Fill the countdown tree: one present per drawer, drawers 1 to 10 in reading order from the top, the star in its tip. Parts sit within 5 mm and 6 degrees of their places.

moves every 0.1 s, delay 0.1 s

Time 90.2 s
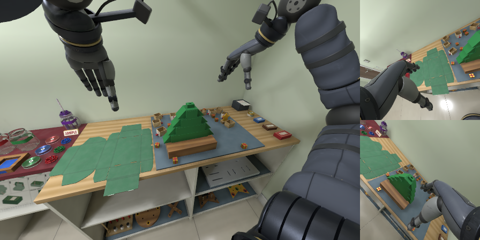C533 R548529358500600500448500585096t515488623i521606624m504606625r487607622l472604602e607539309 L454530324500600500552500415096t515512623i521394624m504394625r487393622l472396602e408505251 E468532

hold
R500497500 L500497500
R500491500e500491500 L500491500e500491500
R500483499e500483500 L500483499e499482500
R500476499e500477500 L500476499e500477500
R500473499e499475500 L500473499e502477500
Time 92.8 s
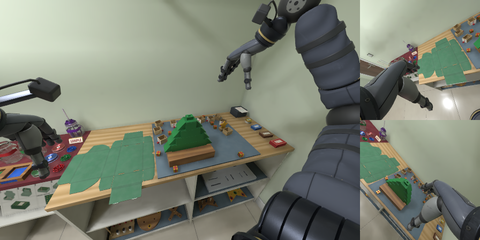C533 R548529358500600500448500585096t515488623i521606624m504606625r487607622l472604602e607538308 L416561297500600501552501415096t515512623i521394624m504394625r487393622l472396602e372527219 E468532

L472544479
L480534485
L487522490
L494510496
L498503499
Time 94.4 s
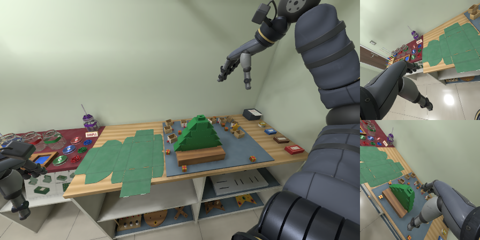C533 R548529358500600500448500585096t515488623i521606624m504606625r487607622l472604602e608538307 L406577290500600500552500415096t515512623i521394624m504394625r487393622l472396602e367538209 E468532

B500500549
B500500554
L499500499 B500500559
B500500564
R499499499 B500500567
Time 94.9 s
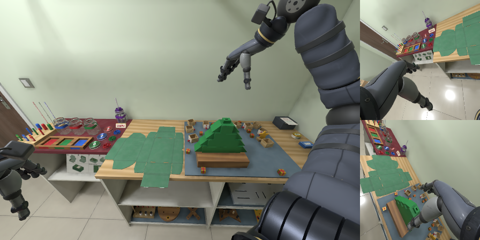C533 R548529358500600500448500585096t515488623i521606624m504606625r487607622l472604602e609538306 L406577290500600500552500415096t515512623i521394624m504394625r487393622l472396602e367538210 E468532

B500500571
B500500574
R499500500 B500500577
B500500579
B500500582
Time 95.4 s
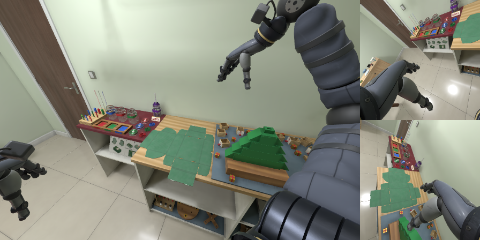C533 R547529358500600500448500585096t515488623i521606624m504606625r487607622l472604602e606538309 L406577290500600500552500415096t515512623i521394624m504394625r487393622l472396602e367539206 E468532

B500500584
B500500585
L500500499 B500500585
B500500585
B500500585
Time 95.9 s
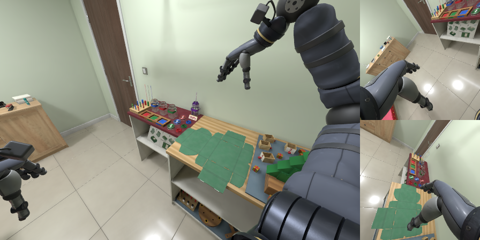C533 R547529358500600500448500585096t515488623i521606624m504606625r487607622l472604602e606538309 L406577289500600500552500415096t515512623i521394624m504394625r487393622l472396602e367539206 E468532

B500500585
B500500584
B500500582
B500500580
B500500578
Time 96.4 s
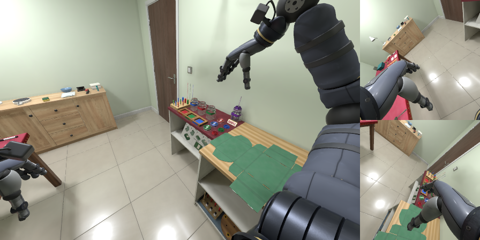C533 R547529358500600500448500585096t515488623i521606624m504606625r487607622l472604602e606538309 L406577289500600500552500415096t515512623i521394624m504394625r487393622l472396602e367539206 E468532

B500500575
B500500571
B500500567
B500500564
B500500559
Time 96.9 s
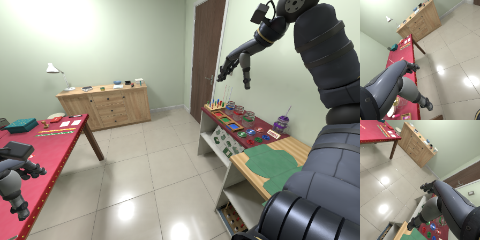C533 R547529358500600500448500585096t515488623i521606624m504606625r487607622l472604602e606538309 L406577289500600500552500415096t515512623i521394624m504394625r487393622l472396602e367539206 E468532

R501500499 B500500555
B500500550
B500500545
R501500500 B500500538
L501499501 B500500533
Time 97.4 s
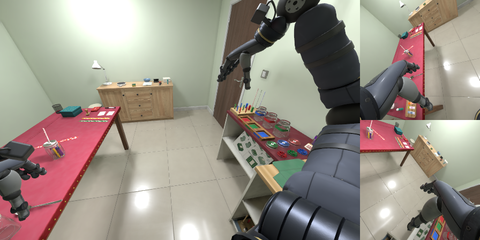C533 R547529358500600500448500585096t515488623i521606624m504606625r487607622l472604602e607538309 L406577289500600500552500415096t515512623i521394624m504394625r487393622l472396602e367539206 E468532

R502500500 B500500527
B500500522
B500500516
L501500500 B500500509
hold
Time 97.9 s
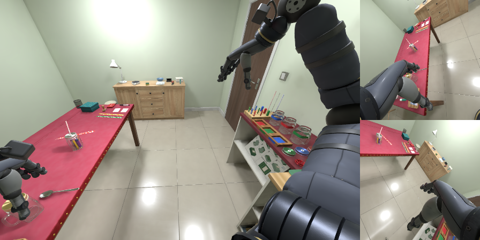C533 R548529358500600500448500585096t515488623i521606624m504606625r487607622l472604602e607538309 L406577290500600500552500415096t515512623i521394624m504394625r487393622l472396602e367538207 E468532

R501500500 B495500500
B486500500
B477500500
L502498496 B468500500
B460500500
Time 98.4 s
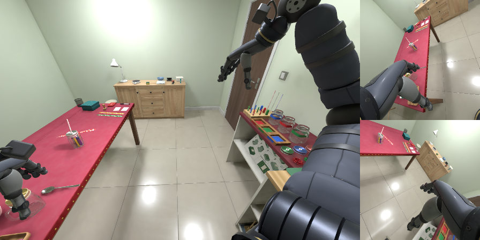C533 R548529358500600499448501585096t515488623i521606624m504606625r487607622l472604602e607538308 L406577290500600500552500415096t515512623i521394624m504394625r487393622l472396602e367538206 E468532

B453500500
B447500500
B441500500
B437500500
B434500499
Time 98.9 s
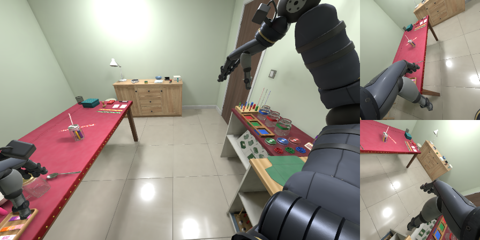C533 R548529358500600500448500585096t515488623i521606624m504606625r487607622l472604602e607538308 L406577290500600500552500415096t515512623i521394624m504394625r487393622l472396602e367538206 E468532

B431500499
B430500500
B431500500
B433500500
B435500500
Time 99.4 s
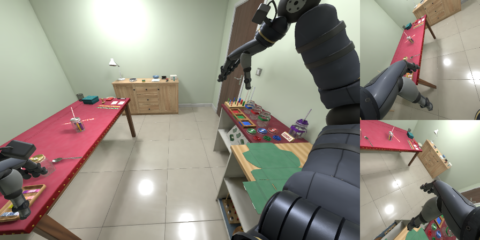C533 R548529358500600500448500585096t515488623i521606624m504606625r487607622l472604602e604538312 L406577290500600500552500415096t515512623i521394624m504394625r487393622l472396602e365538210 E468532

B439500500
B444500500
B450500500
B457500500
B464500500
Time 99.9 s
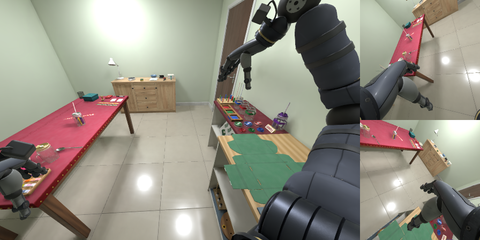C532 R548528358500600500448500585096t515488623i521606624m504606625r487607622l472604602e605538311 L406577290500600500552501415096t515512623i521394624m504394625r487393622l472396602e365539209 E468532

B473500500
B482500500
B491500500
B497500498
B500500492
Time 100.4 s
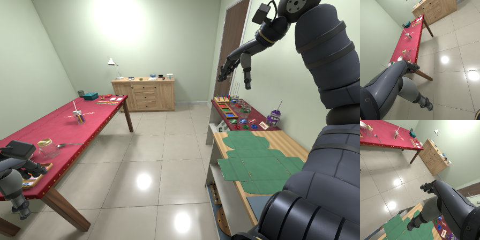C532 R548528358500600500448500585096t515488623i521606624m504606625r487607622l472604602e606538309 L406577290500600500552501415096t515512623i521394624m504394625r487393622l472396602e366539207 E468532

B501500483
B500500474
R503499499 B500500466
R503500499 L502499500 B500500459
B500500452
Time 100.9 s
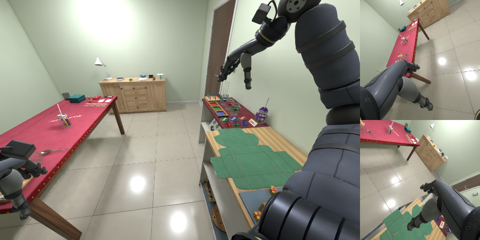C533 R548529358500600500448500585096t515488623i521606624m504606625r487607622l472604602e606538309 L406577290500600500552500415096t515512623i521394624m504394625r487393622l472396602e367538207 E468532

R500500500 B500500446
B500500440
L501500500 B500500434
R502500499 B500500429
B500500425
